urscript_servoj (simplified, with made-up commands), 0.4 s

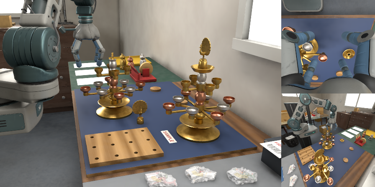R joints 39 -106 30 82 0 68 22, 361 300 206, 0 -1 -100, 71 70 -1, 94, tips 0 -57 158, 56 0 157, 0 56 158, -57 0 157. Torso joints 585. Base. Camera 270 -872 460, 25 91 -33, 96 -27 0
servoj([0.6812, -1.8488, 0.5288, 1.4354, -0.0002, 1.1856, 0.3890])
rq_move(106)
set_thumb([0.000, -0.057, 0.158])
set_index([0.056, 0.000, 0.157])
set_middle([0.000, 0.056, 0.158])
set_ring([-0.057, 0.000, 0.157])
set_torso([0.585])
set_base([0.000, 0.000, 0.0000])

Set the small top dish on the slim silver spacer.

servoj([0.4732, -1.5765, 0.7827, 1.2026, -0.0009, 1.1559, 0.3243])
set_thumb([0.000, -0.056, 0.158])
set_index([0.057, 0.000, 0.158])
set_middle([0.000, 0.057, 0.158])
set_ring([-0.057, 0.000, 0.158])
set_base([0.000, 0.000, -0.0001])
